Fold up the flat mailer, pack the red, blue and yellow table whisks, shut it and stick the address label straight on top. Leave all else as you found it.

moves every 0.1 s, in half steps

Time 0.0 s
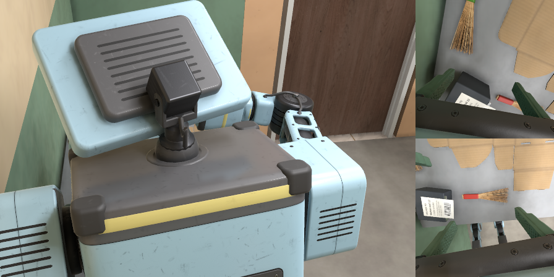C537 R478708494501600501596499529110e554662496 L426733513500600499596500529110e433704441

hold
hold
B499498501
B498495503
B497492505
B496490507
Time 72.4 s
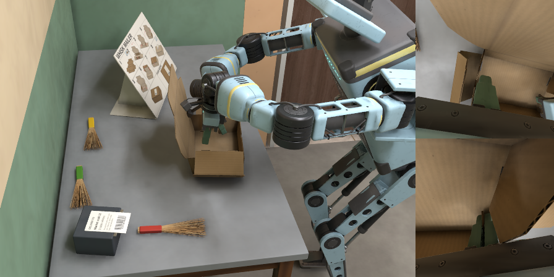C537 R519761613537592513467500594002e544701668 L501730554486599499497501600000e556670495

hold
L508526491
L516550484
L512560486e505524486
L503552495e499518497
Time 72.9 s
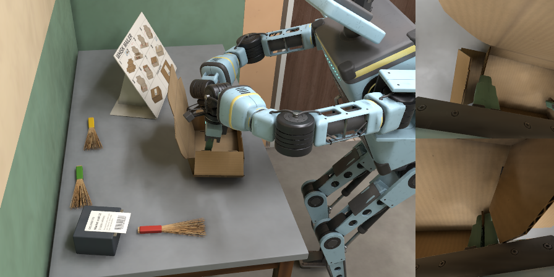C537 R519761613537592513467500594002e544701668 L504740552486599499497501600000e557673492

L502538501
L503520502
L507512500
L513512499
L517516500
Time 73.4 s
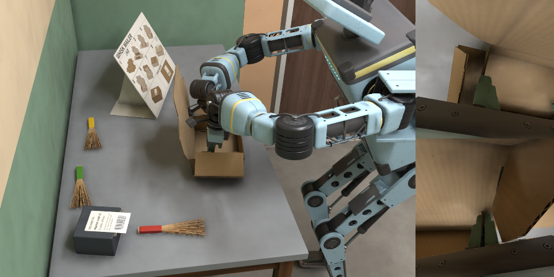C537 R519761613538592513467500594002e544702667 L505744552486599499497501600000e557676492

L519516501
L513514499
L504512501
hold
L498508499
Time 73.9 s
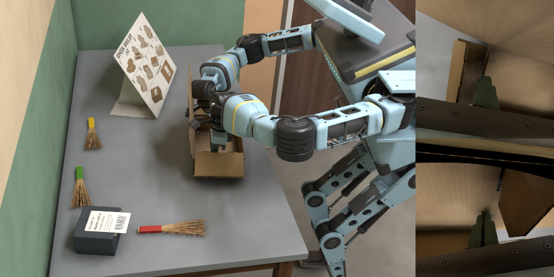C537 R519761613538592513467500594003e544702667 L508746552486599499497501600000e558677491

hold
hold
R502504501496514502506
R502502504494526505500
R502502508494530505500
R500504510497530505500
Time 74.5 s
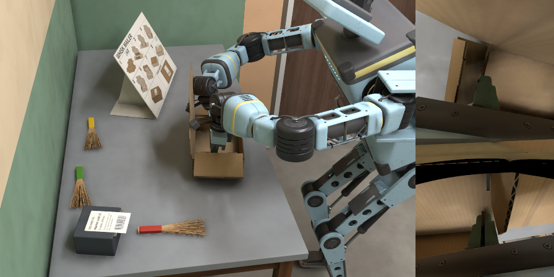C537 R520761615536593506484500599003e545702672 L508746552486599499497501600000e558677491

R500504510496530502500
R500506510497526501500
R500510507498518496500
R503514502497506493500
R504518498497500493500
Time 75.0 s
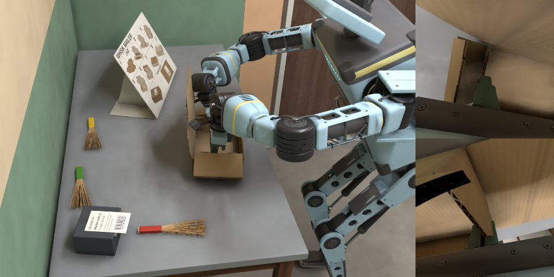C537 R519761617538592500500500600003e547703676 L508746552486599499497501600000e558677491

R506520499
R506522499499500494500
hold
hold
R506520499498500496492 L503464499502502494510
L508424498506504492526
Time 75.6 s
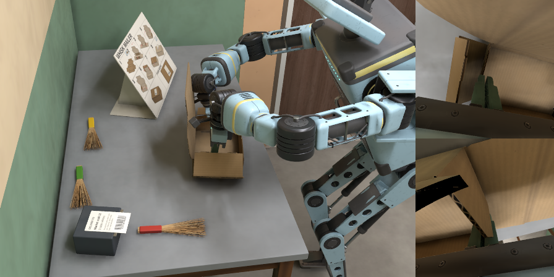C537 R519761617539592500500500600002e547703676 L508741552488599500498500600010e558676490

L512406494512502489500e515460474
L519418484522502486540e525470461
L521444470537502485540
R506520499499500494500 L518474457551502487540
L511506452556502493540
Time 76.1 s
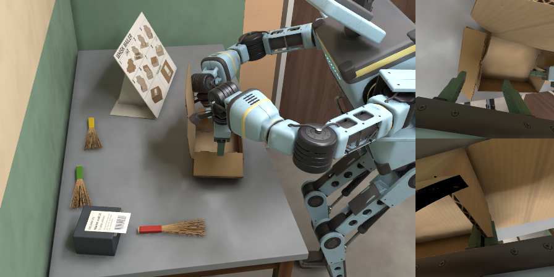C537 R519761617539592500500500600002e547703676 L513726545499595531499469595076e567673477

L502524458559500499540
L499548470559500499527
L496562481554500499500
L497546491534498500500e529542483
L498516496513498502500
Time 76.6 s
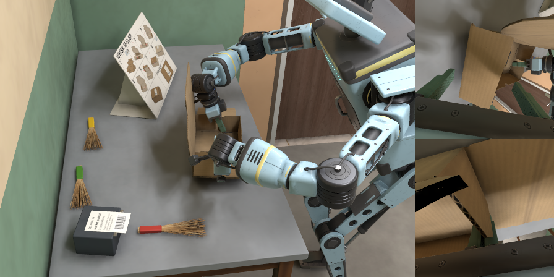C537 R519761617539592500500500600002e547703676 L514736538499574568498432574110e581690464

L497500501
hold
hold
hold
hold
L496500502
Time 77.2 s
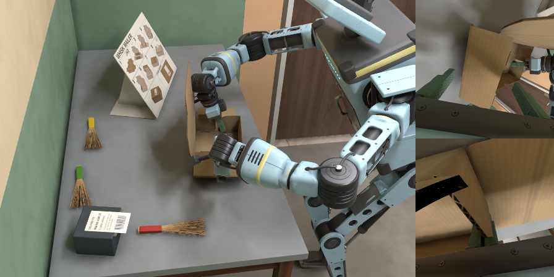C537 R519761617539592500500501600002e547703676 L514736539498574568499432574110e581690464

hold
hold
hold
L493536510503504499500
L488564524507506500500
L490554542
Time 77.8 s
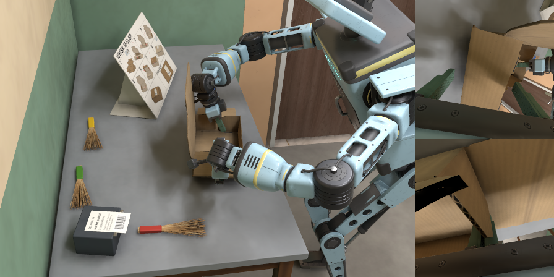C537 R519761617539592500500501600002e547703676 L513743541500572569501431572110e579694467

L495520553
L499494550
L498480538
L497476532498500499500e483482510
L497482532496500499488
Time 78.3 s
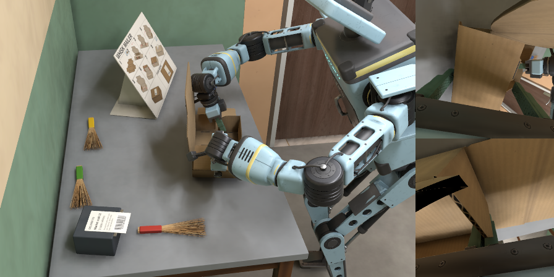C537 R519761617539592499500501600002e547703676 L512742553500572570501430572110e574694471

L498492528493500500500
L498502520493500500471
L498512506490500500500
L498516499487500501480
L499518494484500499500
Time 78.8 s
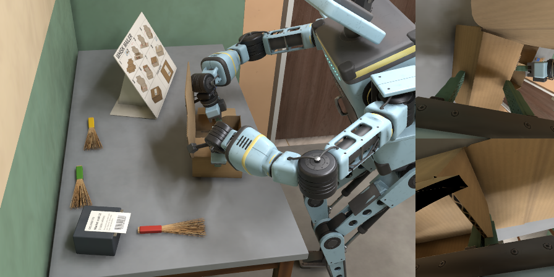C537 R519761617539592499500501600002e547703676 L512743556500578563501437578067e571691474

L498516499484502499500
L498514499
hold
hold
hold
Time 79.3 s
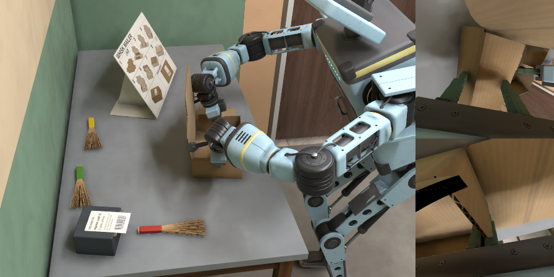C537 R519761617539592500500500600002e547703676 L512745556500582557501443582064e570690475

L499510504490500500496
L498518506478500500493
L499520509476500500500
L498524513476500500500
L500536514471500499500e470484540
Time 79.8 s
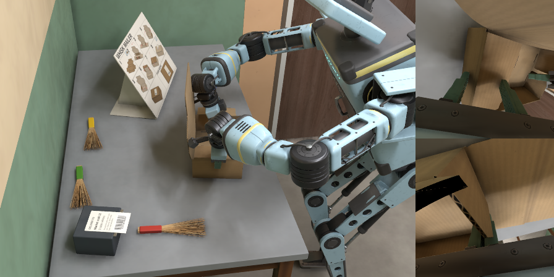C537 R519761617539592500500500600002e547703676 L512748556500591541501459591058e566687479

L498546513465500498489e465484551
L499548509462502498500e464488555
L502546508464502499490e467492555
L501540503467502499500
L501528503468502500500
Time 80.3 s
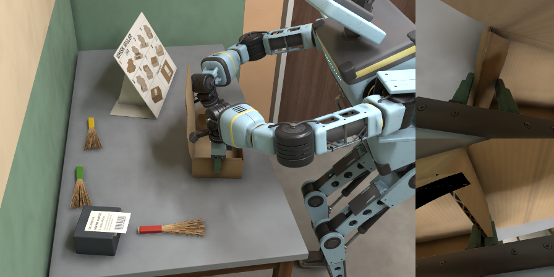C537 R519761617538592500500500600002e547703676 L512756555500600506500494600041e557681493

L501522498470502511490
L501516496477502523497
L502516504481504531504
L502514501485504536490
L503512499491506538490
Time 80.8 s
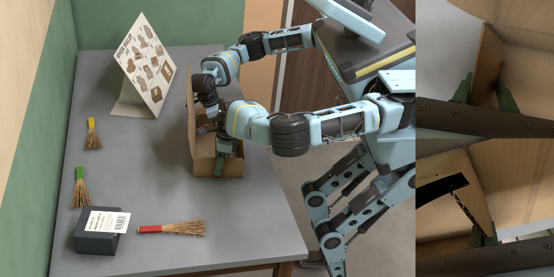C537 R519761617538592501498500600002e547703676 L511758553478596485500515599038e555678496

L505514503497506537490
L505514503497504525490
L506512502496504512490e500500500
L506512502497502505490e497498508
L505512503496500502490
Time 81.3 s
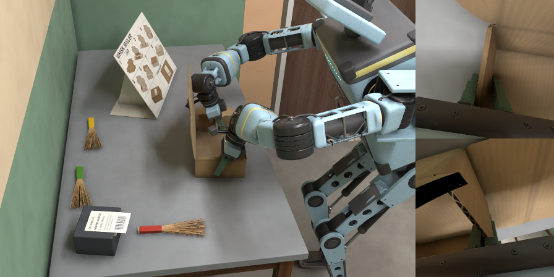C537 R519761617538592502497499600003e547703676 L511758551459590487500515599025e557678493

L507512505496500499490
L505512506498500499490
L505512506510500500490
L505512506520500499490
L505512506516500499491
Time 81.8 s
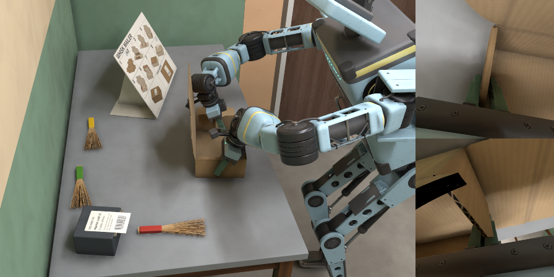C537 R519761617538592502497499600003e547703676 L511759551459591497500504600015e560679488

L505510503502500497493
L505510503497502498494
L504510505497502498494
L505510506497502498495
L505510506497502498495
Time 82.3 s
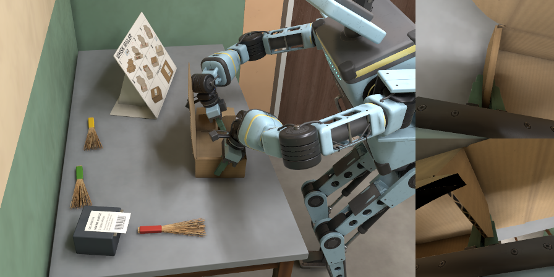C537 R519761617539592502498499600003e547703676 L511759551458591498499502600009e560680486

L505510506497502498495
hold
hold
L504508508
hold
